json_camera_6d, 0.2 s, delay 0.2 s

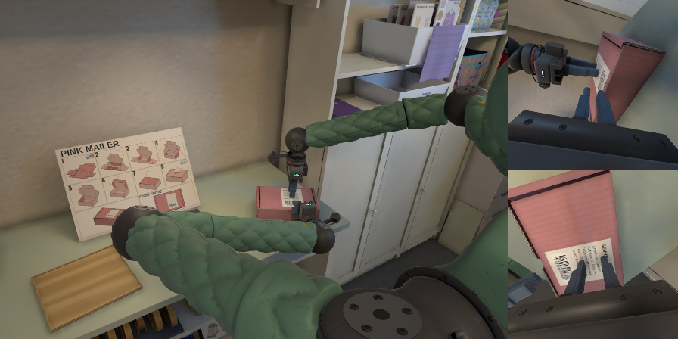R 138 81 1307, -5 86 50, 0 -50 86, 28. L 141 124 1205, -22 -34 91, -4 94 34, 13. Base. Camera 782, 4 -87 -49
{"right": {"position": [0.138, 0.081, 1.307], "rotation": [-0.999, -0.039, -0.028, -0.004, -0.504, 0.864], "gripper": 0.028}, "left": {"position": [0.141, 0.124, 1.205], "rotation": [0.976, -0.039, 0.216, -0.039, 0.939, 0.342], "gripper": 0.013}, "base": [0.000, 0.000, 0.000]}

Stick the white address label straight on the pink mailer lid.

{"right": {"position": [0.138, 0.078, 1.302], "rotation": [-0.999, -0.039, -0.029, -0.006, -0.497, 0.868], "gripper": 0.028}, "left": {"position": [0.110, 0.110, 1.188], "rotation": [0.975, -0.038, 0.217, -0.039, 0.940, 0.340], "gripper": 0.017}, "base": [0.000, 0.000, 0.000]}
